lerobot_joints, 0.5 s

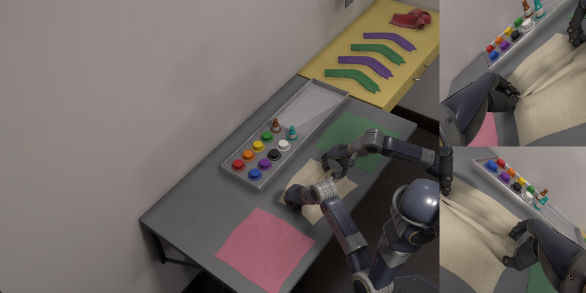R joints 43 11 -65 104 -2 -73 25, 470 -107 816, 1 5 -100, 100 3 1, 47, tips 15 16 125, 24 78 125, 6 78 125, -9 40 66, -21 40 59. L joints 41 16 -64 101 6 -71 20, 486 103 816, 0 -5 -100, -99 13 -1, 0, tips 17 -48 123, 26 -57 127, 5 -38 118, -10 -43 56, -22 -42 51. Torso joints 582. Base. Camera -64 961 2207, 51 -47 -72, -76 -65 -11
{"right_j1.pos": 43.1, "right_j2.pos": 11.2, "right_j3.pos": -65.3, "right_j4.pos": 104.4, "right_j5.pos": -1.7, "right_j6.pos": -73.2, "right_j7.pos": 24.5, "right_grip.pos": 49, "right_thumb_x.pos": 15.2, "right_thumb_y.pos": 16.0, "right_thumb_z.pos": 124.6, "right_index_x.pos": 24.1, "right_index_y.pos": 78.1, "right_index_z.pos": 125.4, "right_middle_x.pos": 6.4, "right_middle_y.pos": 78.1, "right_middle_z.pos": 125.1, "right_ring_x.pos": -9.5, "right_ring_y.pos": 39.7, "right_ring_z.pos": 65.8, "right_little_x.pos": -21.0, "right_little_y.pos": 39.6, "right_little_z.pos": 59.2, "left_j1.pos": 41.1, "left_j2.pos": 16.2, "left_j3.pos": -63.8, "left_j4.pos": 101.0, "left_j5.pos": 5.6, "left_j6.pos": -71.1, "left_j7.pos": 19.9, "left_grip.pos": 0, "left_thumb_x.pos": 17.4, "left_thumb_y.pos": -48.1, "left_thumb_z.pos": 122.7, "left_index_x.pos": 25.9, "left_index_y.pos": -57.3, "left_index_z.pos": 127.5, "left_middle_x.pos": 5.0, "left_middle_y.pos": -37.6, "left_middle_z.pos": 117.8, "left_ring_x.pos": -10.2, "left_ring_y.pos": -43.1, "left_ring_z.pos": 56.0, "left_little_x.pos": -22.0, "left_little_y.pos": -41.9, "left_little_z.pos": 51.1, "t1.pos": 581.7, "forward.pos": 0.0, "left.pos": 0.0, "turn_left.pos": 0.0}

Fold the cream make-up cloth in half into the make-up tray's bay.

{"right_j1.pos": 43.2, "right_j2.pos": 11.2, "right_j3.pos": -65.3, "right_j4.pos": 104.1, "right_j5.pos": -1.7, "right_j6.pos": -72.9, "right_j7.pos": 24.4, "right_grip.pos": 60, "right_thumb_x.pos": 15.3, "right_thumb_y.pos": 9.6, "right_thumb_z.pos": 124.6, "right_index_x.pos": 24.1, "right_index_y.pos": 82.1, "right_index_z.pos": 125.5, "right_middle_x.pos": 6.0, "right_middle_y.pos": 83.1, "right_middle_z.pos": 125.1, "right_ring_x.pos": -9.5, "right_ring_y.pos": 39.8, "right_ring_z.pos": 65.9, "right_little_x.pos": -20.8, "right_little_y.pos": 39.5, "right_little_z.pos": 59.2, "left_j1.pos": 41.2, "left_j2.pos": 16.1, "left_j3.pos": -63.8, "left_j4.pos": 100.7, "left_j5.pos": 5.5, "left_j6.pos": -71.0, "left_j7.pos": 19.8, "left_grip.pos": 0, "left_thumb_x.pos": 19.9, "left_thumb_y.pos": -76.3, "left_thumb_z.pos": 106.5, "left_index_x.pos": 18.7, "left_index_y.pos": -33.4, "left_index_z.pos": 117.3, "left_middle_x.pos": 5.0, "left_middle_y.pos": -36.0, "left_middle_z.pos": 116.9, "left_ring_x.pos": -10.7, "left_ring_y.pos": -42.7, "left_ring_z.pos": 55.7, "left_little_x.pos": -21.4, "left_little_y.pos": -41.1, "left_little_z.pos": 51.4, "t1.pos": 581.6, "forward.pos": -0.1, "left.pos": 0.0, "turn_left.pos": 0.0}
